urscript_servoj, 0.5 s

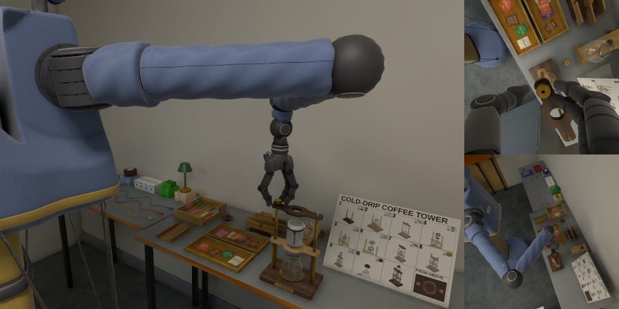R joints 98 57 -109 116 -77 -2 166, 658 -359 309, 1 0 -100, 95 -31 1, 42, tips 0 -33 176, 15 31 178, -15 31 178. Torso joints 902. Base. Camera -183 -968 735, 68 69 -25, 71 -70 2
servoj([1.7187, 0.9985, -1.9006, 2.0285, -1.3486, -0.0330, 2.8983])
rq_move(185)
set_thumb([0.000, -0.033, 0.176])
set_index([0.015, 0.031, 0.178])
set_middle([-0.015, 0.031, 0.178])
set_torso([0.902])
set_base([0.000, 0.000, 0.0000])

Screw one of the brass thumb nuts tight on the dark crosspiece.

servoj([1.7542, 0.9912, -1.9464, 2.0283, -1.3301, -0.0219, 2.1340])
rq_move(184)
set_index([0.015, 0.032, 0.178])
set_middle([-0.015, 0.032, 0.178])
set_torso([0.903])
set_base([0.000, 0.000, 0.0002])
